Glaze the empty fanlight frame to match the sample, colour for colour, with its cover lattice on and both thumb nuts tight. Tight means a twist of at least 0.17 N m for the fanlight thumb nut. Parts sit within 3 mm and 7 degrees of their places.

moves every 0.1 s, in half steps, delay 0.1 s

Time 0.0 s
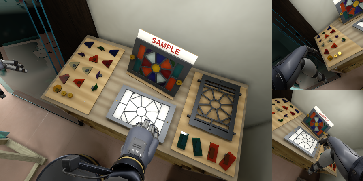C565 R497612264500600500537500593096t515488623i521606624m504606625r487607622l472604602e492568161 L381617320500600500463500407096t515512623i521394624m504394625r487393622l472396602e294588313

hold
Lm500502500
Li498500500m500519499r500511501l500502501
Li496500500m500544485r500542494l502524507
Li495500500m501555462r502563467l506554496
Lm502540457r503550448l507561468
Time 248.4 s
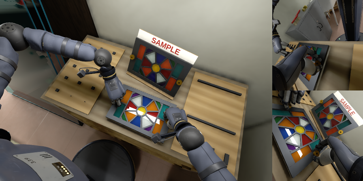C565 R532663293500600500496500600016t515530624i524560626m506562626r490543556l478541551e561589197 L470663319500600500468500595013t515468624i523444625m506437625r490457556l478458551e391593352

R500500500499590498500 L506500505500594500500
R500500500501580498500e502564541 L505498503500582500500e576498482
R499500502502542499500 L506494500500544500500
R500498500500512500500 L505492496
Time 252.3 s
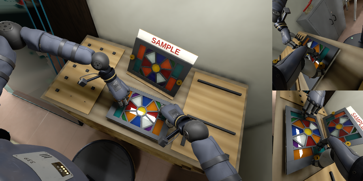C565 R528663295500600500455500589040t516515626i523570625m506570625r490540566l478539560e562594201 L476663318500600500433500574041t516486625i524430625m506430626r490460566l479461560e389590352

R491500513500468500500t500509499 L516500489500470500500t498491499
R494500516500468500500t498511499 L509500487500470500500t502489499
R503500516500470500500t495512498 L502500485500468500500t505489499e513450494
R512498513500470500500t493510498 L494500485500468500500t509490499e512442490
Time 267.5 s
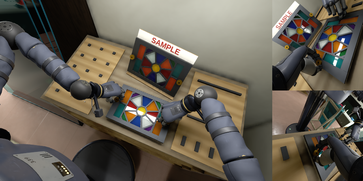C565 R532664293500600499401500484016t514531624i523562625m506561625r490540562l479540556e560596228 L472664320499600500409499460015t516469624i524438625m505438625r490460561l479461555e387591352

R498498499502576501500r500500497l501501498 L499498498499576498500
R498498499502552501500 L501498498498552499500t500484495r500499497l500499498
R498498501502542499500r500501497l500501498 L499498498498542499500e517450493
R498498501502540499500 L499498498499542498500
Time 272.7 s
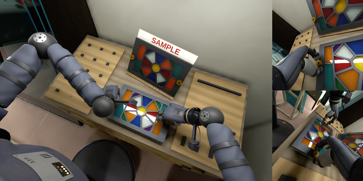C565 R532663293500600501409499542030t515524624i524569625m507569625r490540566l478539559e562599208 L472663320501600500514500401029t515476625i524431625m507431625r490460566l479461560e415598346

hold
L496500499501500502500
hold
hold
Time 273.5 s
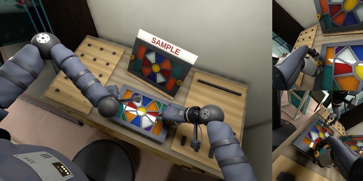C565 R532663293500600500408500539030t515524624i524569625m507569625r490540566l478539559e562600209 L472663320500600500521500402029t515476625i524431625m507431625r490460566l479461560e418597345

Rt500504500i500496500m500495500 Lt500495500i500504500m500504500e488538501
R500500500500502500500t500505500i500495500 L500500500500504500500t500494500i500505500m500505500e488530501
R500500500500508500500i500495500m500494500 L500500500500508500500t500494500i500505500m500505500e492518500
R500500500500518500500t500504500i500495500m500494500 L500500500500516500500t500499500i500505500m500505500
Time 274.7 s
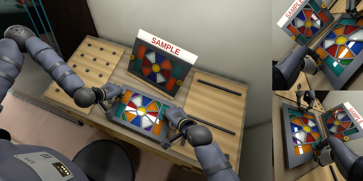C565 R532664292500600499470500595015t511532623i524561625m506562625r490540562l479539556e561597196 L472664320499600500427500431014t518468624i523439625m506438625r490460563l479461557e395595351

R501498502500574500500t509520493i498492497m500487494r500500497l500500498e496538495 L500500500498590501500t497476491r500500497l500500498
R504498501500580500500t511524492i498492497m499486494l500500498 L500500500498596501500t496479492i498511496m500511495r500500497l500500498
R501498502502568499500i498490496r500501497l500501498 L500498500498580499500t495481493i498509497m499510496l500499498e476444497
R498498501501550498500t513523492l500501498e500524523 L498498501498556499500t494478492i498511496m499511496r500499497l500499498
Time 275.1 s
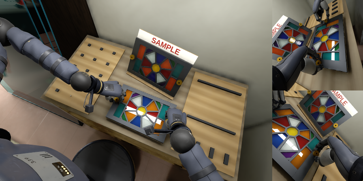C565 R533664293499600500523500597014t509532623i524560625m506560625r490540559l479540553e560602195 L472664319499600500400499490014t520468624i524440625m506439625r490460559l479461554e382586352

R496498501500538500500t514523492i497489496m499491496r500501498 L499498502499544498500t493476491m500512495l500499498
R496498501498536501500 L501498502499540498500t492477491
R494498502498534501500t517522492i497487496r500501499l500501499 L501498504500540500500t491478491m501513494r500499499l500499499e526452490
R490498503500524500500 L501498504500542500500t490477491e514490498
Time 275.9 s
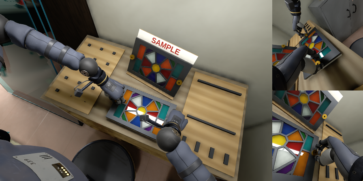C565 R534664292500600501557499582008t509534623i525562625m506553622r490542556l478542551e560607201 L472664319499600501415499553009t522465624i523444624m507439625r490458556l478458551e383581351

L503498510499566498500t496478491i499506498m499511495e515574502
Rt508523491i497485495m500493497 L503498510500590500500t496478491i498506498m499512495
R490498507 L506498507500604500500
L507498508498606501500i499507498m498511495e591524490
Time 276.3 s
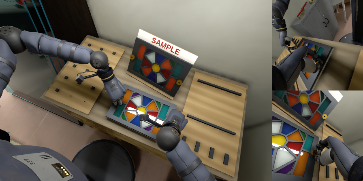C565 R534664292501600501558499582006t508536622i523562625m506552622r490543556l478542551e560607202 L471664319499600501455499589000t525455621i523445623m507441624r490457556l478458551e386596352

Rt511519493i498485495m499494497 L505498509498606501500m499510496e602506485
Rt510520493i498485495 L504496507500604500500t491492497i499508497e596498480
L504496507500572500500m500508497
L504496507500530500500t490493497i498511496m499507497
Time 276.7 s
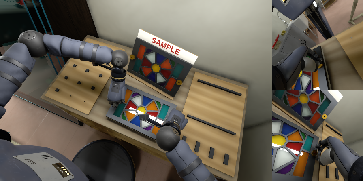C565 R534663292500600501558499582003t507538622i524561626m506551622r490543556l478542551e560607202 L471664319500600500528500596000t529448618i523444624m506447622r490457556l478458551e405599349

hold
Rt511521493i497484495m500494498 Lm500506497
Lt492494498m500506497
R489500505499496502500t510515495i498488496m500498499r500500501l500499501 Lt492499500i499508497m500502499r500501501l500501501
R489502505499494502500t509501500i499498498m500508501r500497503l501499504 L504496507500496500500t490514504i501498499m500492501r500500504l501501503
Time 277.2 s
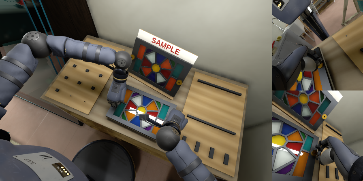C565 R534663292501600501558499581002t506538622i525561626m506551623r490543556l478542551e560607202 L471664319500600500534500594000t529447618i522443625m506448623r490457556l478458551e408599348

R489502505498486501500t508489502i499507499m500514502r500497506l501498507 L504496507500488500500t490527506i501490500m501485502r501504507l501503506
R491500505498476501500t508487502i499508499m500515502r500498508l500499504 L504496507500478500500t489530507i501489500m501484502r500502508l501501505
R491500505498454501500t510487502i499508500m501516502 L504496507500454500500t487534508i501491501l500501503
R499504502498428501500i500504500m500507500l500500502 L507498508502428499500t485536507r500499503l500500502e439494513
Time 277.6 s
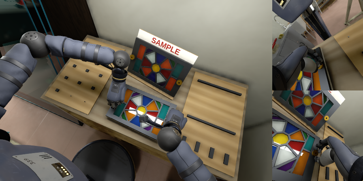C565 R532663292500600501550499587021t511529624i524566625m506563625r490540562l478540557e560607200 L471664319500600499526501596003t528453618i523435625m506435624r490460563l479461556e406599349

R504506501499418502500t501498500i500501500m500502500r500501502 L509500510502418499500t483536505r500500502e433490513
R504504501501420502500t499501500i500499500e500470479 L509502510500420500500t481536503l501500502e436490510
R503502503501424502500 L508504512500424500500t479535502e442488507
R504500505500426500500t499501500l501499501 L504502505498426501500t487513499e443484504
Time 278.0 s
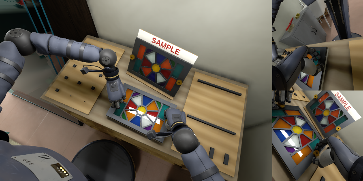C565 R532664292500600500497500600032t516523624i524570625m506570625r490540566l478540558e560601194 L471663319501600501472499596035t517481624i524431625m506431625r490460566l478461558e392597351

R502500499500428500500 L499498498498428501500t503488500l500500501
R499498496501430502500 L499498496500430500500t508481501e459468502
R499498498501432502500 L499500498500432500500t508484500e475448499
R501500502502434501500 L500500500500434500500t504492500
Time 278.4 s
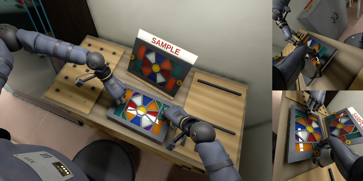C565 R532663292500600500447500585030t515524624i524569625m506569625r490541567l479539559e561600197 L472664320499600501426499568038t511484624i524431625m506431625r490460566l479461559e382593352

R501500502500438500500 L500500500500440500500e493460498
R500498500500442500500 L499498498499444498500e485498500
R498500501500448500500 L498500499498448499500e475538501
R500502500500468500500 L498500501499466498500
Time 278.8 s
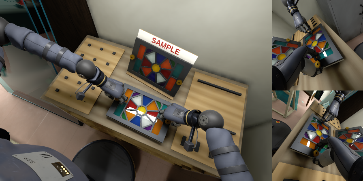C565 R532663293500600500414500552030t515524624i524569625m506569625r490541567l479539559e561601206 L472663320500600500404499529030t514476624i524431625m506431625r490460566l479461560e380585352

R501498502500488500500 L502498501500486500500
R502498499
hold
L498500501
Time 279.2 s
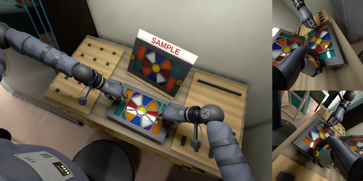C565 R532663293499600500408499538030t515524624i524569625m506569625r490541567l479539559e561603209 L472663320500600500401500513030t514476624i524431625m506431625r490460566l479461560e378590352

hold
R498500501500502500500t500505500i500495500m500496500 L499500504500502500500t501496500i500505500m500504500
R498500501500506500500 L503500510500506500500
R499500498500514500500t500505500i500495500m500496500 L503500510500514500500t500496500i500505500m500504500
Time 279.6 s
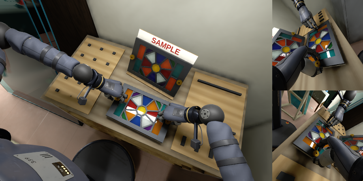C565 R532663293499600500408499539028t515525624i524568625m506569625r490541567l479539559e561603209 L472664320500600500401500514029t515475624i524432625m506431625r490460566l479461560e377590352

R500500500500522500500t500505500i500495500m500496500 L502500506500522500500t500496500i500505500m500504500
R498500501500532500500t500502500i500495500m500496500 L501500502502532499500t500496500i500505500m500504500
R498500501500548500500t500499500i499500500m500496500e497498484 L500500500502546499500t500501500i500505500m500504500e509508502
R499500498500558500500i500501499m500496500 L500500500500558500500t500495498i499503499m500502499e502544501
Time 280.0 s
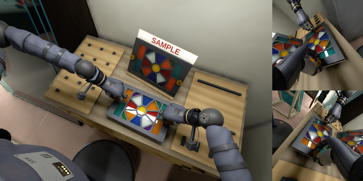C565 R532663293500600500415500553019t514529625i524563626m506563625r490541567l479539559e561603205 L472664321500600500405500530019t515471625i524438626m506436625r490460566l479461560e378588352

R499500498502564499500t501503499i500499499m500501500 L500500500498564501500t501482494i498507497m500506497r500500497l500500498e506566500
R500500500499568498500t502516496i499492498m500495498r500500498l500500499 L498500501500570500500t502471489i498511495m499511495l501500497
R500500500500572500500t503526491i498487496m500489494r500500497l500500497 L500498500499574498500t502469488i498514495m499512495r500500497
R500500500500572500500t504532488i498485495m499485493 L502498499500572500500t499472488i498515494m499512494r500500497l501499497
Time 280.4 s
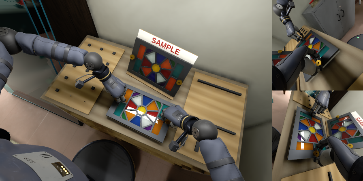C565 R532664293500600499448501586018t514529624i524561625m506563625r490541566l479539559e561600197 L472664321500600500428500569015t518469624i524439625m506438624r490460564l479461558e381598352

R500498500500570500500t504522493i498490497m499489495r500500497l501501497e496514487 L502498499500572500500t497473489r500500497
R500498500500574500500t507522492r500500497 L502498499500576500500t494474489m501512495r500500497l500500498
R502500501500582500500t511525491i497490496m500487494r500500497l501501498 L502498499500580500500t492475489i497513495r500500497l500500498e572502491
R505498503502586499500t514528489i497488495m500484493r500500497l500500498e500530529 L501498498502586499500t489475489m501511495l500500498
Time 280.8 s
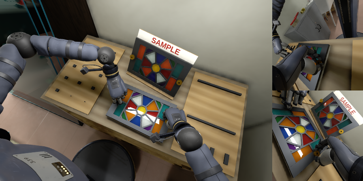C565 R531664292499600499499501600014t507532623i524559625m506563625r490540562l479540555e560602194 L472664322500600499474501597011t524466623i524441625m505440624r490460561l479460555e392603351

R502498501502588499500t515529488i497486494l500500498 L504498501502588499500t488476490m500512494r500499497l500499498
R500498500500566500500t516529488i497485494r500501497l500500498 L509498502502566499500t494477490i498511496m499513494l500499498
R499498502500532500500t518528489i496484494l500501498 L509496504502530499500
Rt520527489r500501498
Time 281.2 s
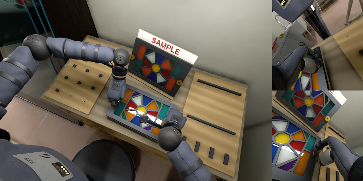C565 R532664293499600501554500584010t504534622i525559625m507560624r490541559l479540553e560608201 L471664321499600499531501595000t527455620i523445623m506440624r490459557l478459552e407603348

Rt521528489r500501498 Li497512496m500513495r500499499l500499499
Rt521528488i496483493m499490495l500501499 Lt495484493
Lt494488495i498509497m500511496r500499500l500500501
Ri497482492m499493496r499501499 L507498504501496498500t492502500i499499499m499502498r500501504l500500503
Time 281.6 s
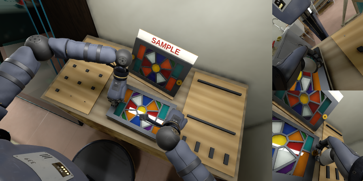C565 R533664292500600501558499582009t508534623i524561625m506556623r490542557l478541551e560609202 L471664321499600499534501594000t528454620i523445624m506441624r490458556l478458551e408603348

L507500504501490498500t491518504i501489500m500492500r500501508l500501505
R489498505 L505500503501480498500t490523505i501487501m500490501r500502507l500502504e491492505
Rt519527488i496480492m500498500 L505500503502458499500t488526505i500487501m500490501r500500504l500501503
L505504503502432499500t486524504i500494501m500495501r500500502
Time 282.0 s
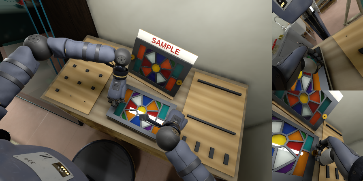C565 R534664292500600501558499582007t509535623i524561625m505553621r490543556l478542551e560609201 L472663321499600499528501596011t529461621i524436625m506435625r490460563l478460556e406602349

L501506504502416499500t485515501i500499500m500499500r500500502l501500502
L495502504502410499500t495500500i500501500e420490513
Rt520528487i499479491 L494500502501408498500t500493500
L497498503499408498500l500500501
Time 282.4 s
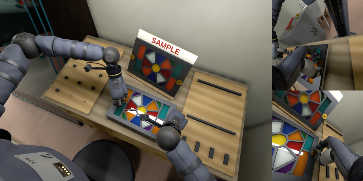C565 R534664292500600500558499582007t509535623i522562625m505552622r490543556l478542551e560609201 L473664321499600500472500596039t512484625i524430625m506430625r490460566l479460558e393602351

L497500503499412498500e436476502
Rt518527488m500497498 L497500503501418498500t501498500
L497500503499424498500l500501501
L496500501499430498500
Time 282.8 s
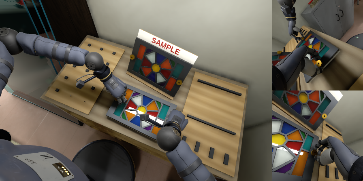C565 R534664292500600500558499581006t511535623i527561625m505551621r490543556l478542551e560609201 L473664321499600501420499560031t515476625i524431625m506430625r490460566l478460559e379597352

Ri493479490 L496500499500434500500e480510497
L498498501499448498500
L499498504499472498500
Rt507527489i502484495
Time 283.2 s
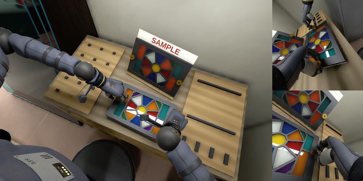C565 R534664292501600500558499582006t511534623i519562625m505549620r490543556l478542551e560609202 L473664321500600500401500517030t515476625i524431625m506430625r490460566l478461560e375597351

hold
hold
R482498509t509525489i500481494m500496499
hold
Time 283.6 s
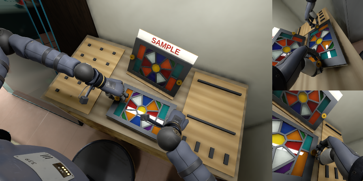C565 R535664292501600500558499581001t509539622i521560625m505550620r490543556l478542551e560609201 L473663321500600500401500513030t515476625i524431625m506430625r490460566l478461560e375597351

L493502504
L491502505
hold
hold
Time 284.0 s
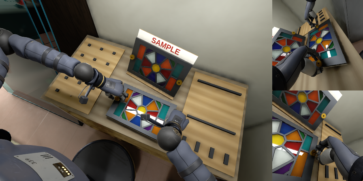C565 R535664292501600501559499581000t509540622i522559626m506549621r490543556l478542551e560609201 L473664321500600500401500513030t515476625i524431625m506430625r490460566l478461560e375597351

Lt500498500i500501500m500501500
Rt509526489i498481493m500494498 L495498504499504498500t500494500i500505500m500505500
L495498504499510498500m500505500
L495500504500518500500t500494500i500505500m500505500
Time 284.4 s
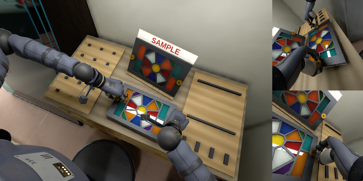C565 R535664292501600501559499581000t509540622i523559626m506550621r490543556l478542551e560609201 L472664321500600500401500515027t515474625i524432625m506432625r490460566l478461560e374597351

Rt509526488 L496500501500526500500t500500499i500505500m500505500
Rt510527488i497481492m499493497 L496500501500544500500i500505500m500505500
L494500502500558500500t500497499i500501499m500501499e513510500
Rm499492497 L494500502500570500500t501484496i499505498m500504497r500499498l501500499e518540499
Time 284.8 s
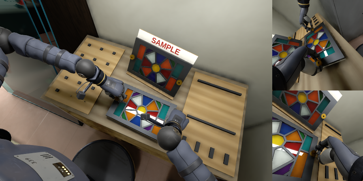C565 R535663292501600501559499581000t508541622i524558626m507550622r490543556l478542551e560609201 L472664322500600500406499535019t515472624i524437626m506438626r490460566l478461560e375596351

Rt510527488 L494500502498580501500t502474492i498511496m500510495r500500497l501500497
Rm498491496 L494500500498586499500t502469487i497516494m499514493
Ri494482493m498490495 L496500499499588498500t501471488m499515493r500500497l501500497
L495500497500590500500t497472488m500514494r500500497l501499497
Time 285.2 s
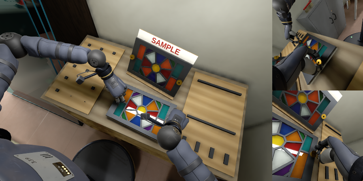C565 R535663293501600501559499581000t507542622i526556626m507552623r490543556l478542551e560609202 L472664322500600500440500580015t520467624i524437625m506438625r491460564l479461557e383603351

Ri495482493 L494498500500590500500t494473489i498517494m501512495e581502493
Rt512526488i498481492m498489495 L496498501500590500500t492473489i498514495r500500497l500500498
L494500500500590500500t489473488m501511495l500500498
L490500501500572500500i497515494m500511495r499500497l500500498
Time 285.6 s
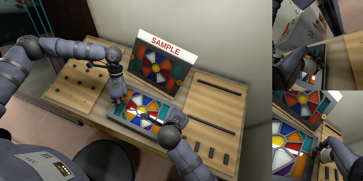C565 R535663293501600501558499581000t506542622i521556626m507552623r490543556l478542551e560609202 L473664322500600500501500600012t524466624i524438625m505440624r491460560l479460554e399605350

L492498502502538499500e531492493
Lt489474488i498512496m500513494r499499498l500499499e514490498
hold
Lt488475488i498510496m501514493l500499499
